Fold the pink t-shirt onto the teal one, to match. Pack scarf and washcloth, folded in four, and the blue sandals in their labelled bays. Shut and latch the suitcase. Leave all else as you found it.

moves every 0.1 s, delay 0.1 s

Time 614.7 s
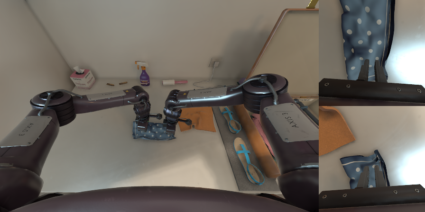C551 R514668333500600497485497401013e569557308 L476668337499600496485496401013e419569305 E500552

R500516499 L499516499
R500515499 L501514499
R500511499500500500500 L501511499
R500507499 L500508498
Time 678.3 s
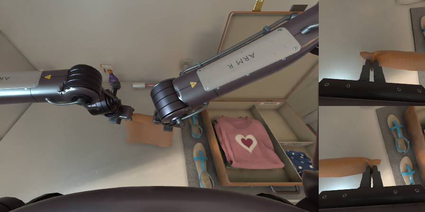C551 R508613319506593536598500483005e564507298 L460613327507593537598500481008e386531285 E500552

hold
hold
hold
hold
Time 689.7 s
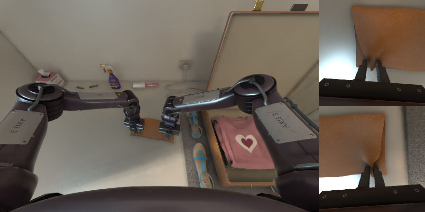C551 R511674328499600493598500481024e565557309 L461673337498600493598501482028e414561305 E500552

R500500499500500500512 L500500499500500500512
R502499499 L498500499
R505499498500500500512 L495500499500500500512
R508499498 L493499500
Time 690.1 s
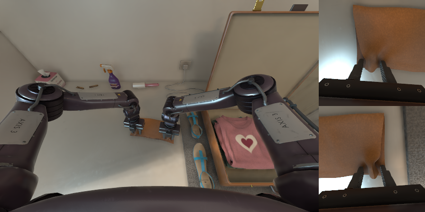C551 R512674328499600492598499481048e566557309 L461674337498600493598501482047e413561305 E500552

R509499498500500500508 L492499500500500500508
R509499497 L492498500
R509498497 L492498501
R508495498501500500500 L492495501501500500500
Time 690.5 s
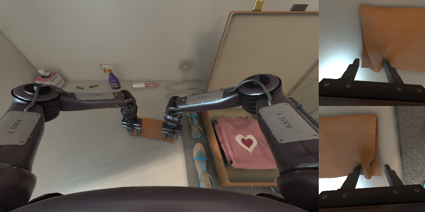C551 R516674327499600492598499481061e569557308 L457673337498600493598501482060e411560304 E500552

R507492498502500500500 L494491500502500500500
R505485498503500500500 L496484499502500500500
R503477498503499499500 L497477499502500500500
R502471498503500499500 L499471499504500499500
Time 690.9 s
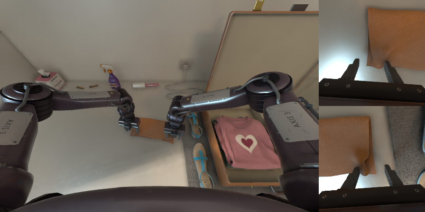C551 R518669327499600496598500482061e573552307 L454668338498600495598501482060e406556302 E500552

R500471499503500499500 L500471499504500499500e489483496
R500482499 L500482499
R500494499501500500500 L501494499
hold
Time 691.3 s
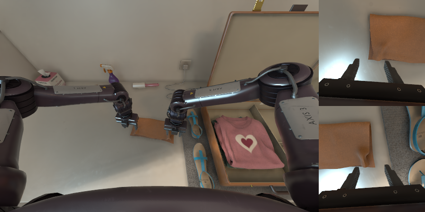C551 R518659327501600499598499482061e576547308 L454659338499600499598501482060e403552301 E500552

L501499500
hold
hold
R502500512499500501497 L511500497502500500497
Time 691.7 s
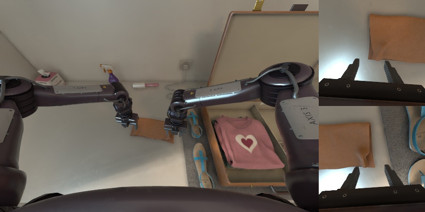C551 R518659327501600500598499482061e575547307 L454659338499600499598501482060e403552301 E500552

R503500528497500502494 L523500496504500500494
R504501540495500502500 L535501495505500500500
R504502544495499502495e476504505 L541502494506500501491
R503502538495499503500 L543503494507500501500
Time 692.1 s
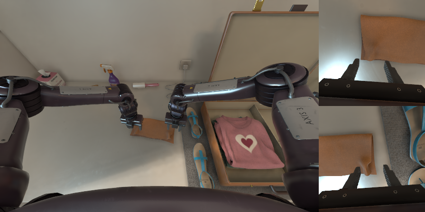C551 R519660340498600494598501482052e570549309 L466660336499600505598502482051e410554305 E500552

R501501529495500503497 L543502493507500500497e530507511
R499501517497500503500 L544502491505500500500e535506511
R497501508499500502497 L546502491504500501497e540508510
R496502503499500501500 L548503491e546509508
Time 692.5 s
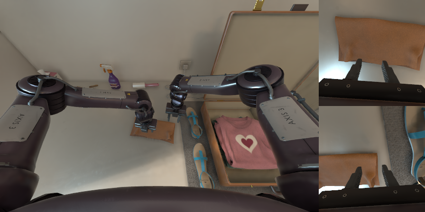C551 R519661351494599488598504482046e563551309 L485661333498599514598504483045e425557309 E500552

R494503501500500501496 L549503491501500501496
R494505499501500502500 L547504491
R495506498 L541505492500500501500
R497508498500500501500 L529508494
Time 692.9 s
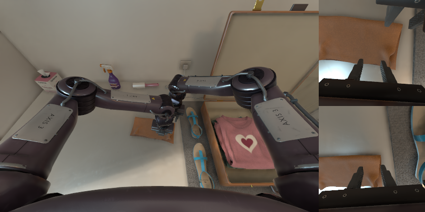C551 R517663352492599487598506482042e561553310 L505663330497599515598506483041e445562310 E500552

R499511498 L518511496501501501500
R502516498 L508517498
R503519498 L503519498
R502513498 L501512499
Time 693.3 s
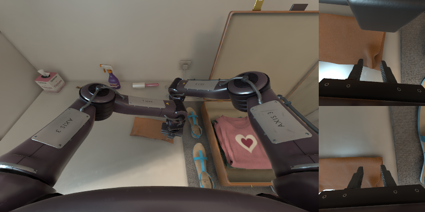C551 R517669352491599487598507482042e559558309 L513669329495599516598508482041e452567308 E500552

R501503499 L500503499
hold
hold
hold
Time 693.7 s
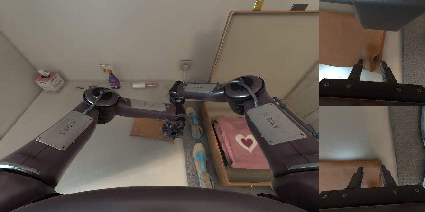C551 R517671352491599487598507482042e559559309 L513671328495599516598507482041e452567307 E500552

hold
L499499500
hold
hold
hold
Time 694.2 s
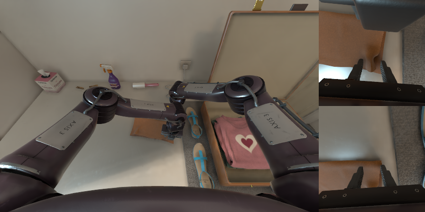C551 R517671352491599487598507482042e559559309 L513671329495599516598507482041e452567308 E500552

R499502497501500500500 L498503497499499500500
R498505496 L498506495
R498506496 L499506496
R499504498 L499504497
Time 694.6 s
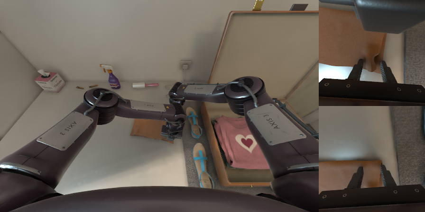C551 R517673351491599488598507482042e559560309 L513673328495599515598507483041e452568307 E500552

R499502498500500500497
R499500498500500500496
R500499498500500500508
hold
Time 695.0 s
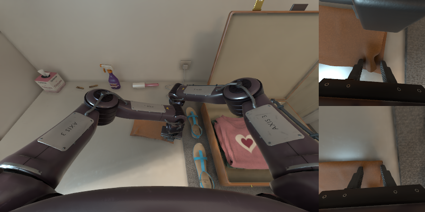C551 R517674351491599488598507482042e559561309 L512674327495599515598507483041e452569307 E500552

hold
R499499499500500500503
hold
hold
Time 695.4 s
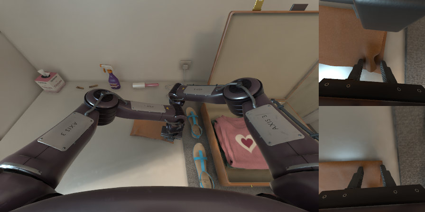C551 R517674351491599488598507482041e559561309 L512674327495599515598507483041e452569307 E500552

hold
R500500498 L499500499
R500501498 L499501499
R500502498
R499503498 L500500499
R499503498 L500501500500500500497
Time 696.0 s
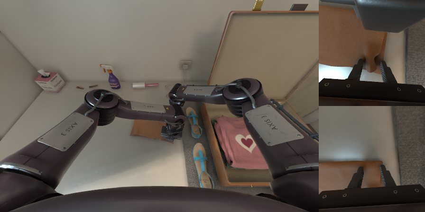C551 R517675351491599488598507482041e558561309 L512674327495599515598507483041e452569307 E500552

R500503498
hold
R500502498 L499501500500500499508
R500502498500500500494 L499501500500500499504
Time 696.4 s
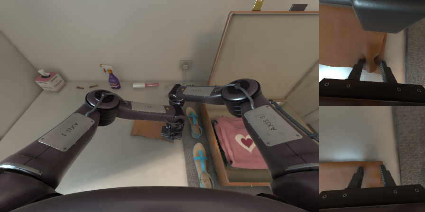C551 R517675352491599488598507482041e558562309 L513675328495599515598507483038e452570307 E500552

L499501499
hold
R500501498 L499501500
L499501500
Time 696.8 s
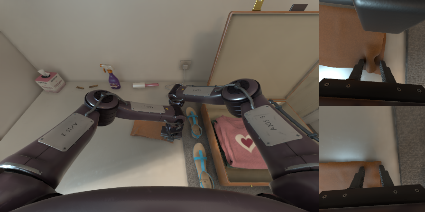C551 R517675351491599488598507482035e558561309 L512675328496599515598507483034e452570307 E500552

R499502498 L499502499
R499502498500500501496 L499501499500500500496
R498502498 L498501500
R497502498500500500495 L497501500500500500496
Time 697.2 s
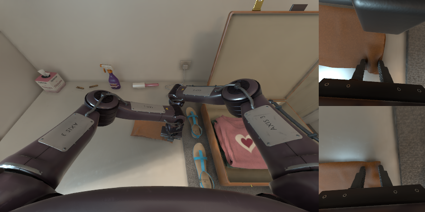C551 R517675352491599488598507482031e558562309 L512675328496599515598507483030e452570307 E500552

R496502499 L496501500
R497502499500500500496 L496502500500500500495
R497502499 L495501500
R497502498500500500495 L495501500500500500496
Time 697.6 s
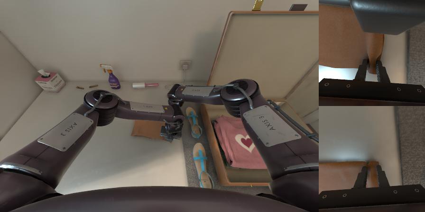C551 R516675352491599488598507482022e557562309 L512675328496599514598507483021e451570307 E500552

R496502498
R496502499500500501495 L496502500500500500495
R496502499 L495502500
R497502499500500500493 L495502499500500500493
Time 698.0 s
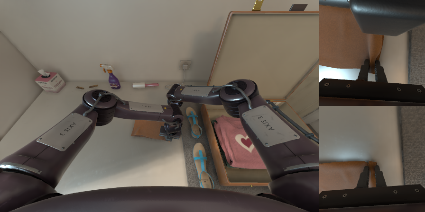C551 R514675352490599488598507482014e556562309 L510675329496599514598506483013e450570308 E500552

R496501499500500500493 L495502500500500501493
R496502499 L495502500
R496502499 L494502499
R497502499
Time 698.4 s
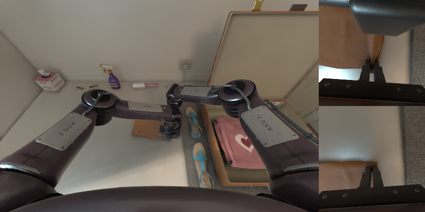C551 R513675352490599488598507482006e555562309 L509675329495599515598507483008e449569308 E500552

hold
hold
R499501498
hold
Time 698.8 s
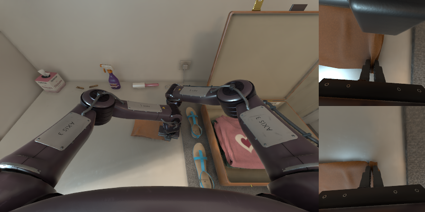C551 R513675352490599488598507482006e555562309 L509675329495599515598507483008e449569308 E500552

hold
R498493499 L495494499
R495484500499500501500 L492485499501501501500
R492475501 L490476500
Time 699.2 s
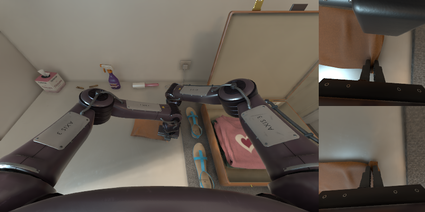C551 R512672352490599488598508482005e555560309 L507672328495599515598508483007e447568308 E500552

R490470501500500501500 L488470500500501501500
R488468501 L486468500500500501500
R484469501500500501500 L484469500500500501500e485480504
R482470502500500501500 L482470502500500501500
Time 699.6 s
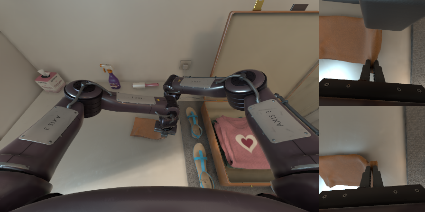C551 R506658353488599488598509482005e556553310 L501658329494599516598509482007e440560310 E500552

R481471502500500501500 L481471503500500501500
R480471502 L481472503500500501500
R480471503500500501500 L480472503500500502500e485475501
R478471504 L478471504e486470500
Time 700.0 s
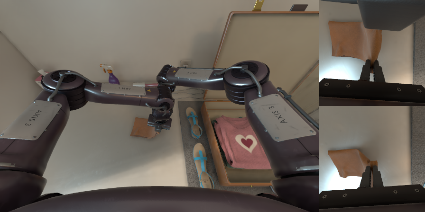C551 R497645355487598488598511482005e552547310 L492645331492598516598511482007e432550311 E500552

R477471504501500501500 L477471505e483474498
R475471503 L477472505500500501500e484472496
R477473503500500501500 L478473504e487472495
R481475501500500502500 L480474501500500502500e487470493
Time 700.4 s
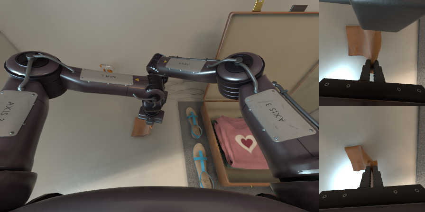C551 R488634357486598488598512482005e544542310 L484635334491598516598512482007e424538309 E500552

R484475499 L482475499e490474493
R489477495500504501500 L485477495500504502500e486480492
R492478493500508501500 L487478492500508501500e485478490
R496479490500511500500 L487479489500510501500e485475488
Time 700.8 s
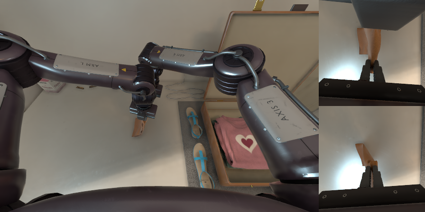C551 R482624356483598489596514477005e543537309 L476624332491598517596513476007e418527305 E500552

R498479488500512500500 L487479489500512501500e483482488
R500480486500512500500 L488480489500512500500e481487487
R501481485500512500500 L489482488500512500500
R502483485500512500500e514490499 L491483489500512501500
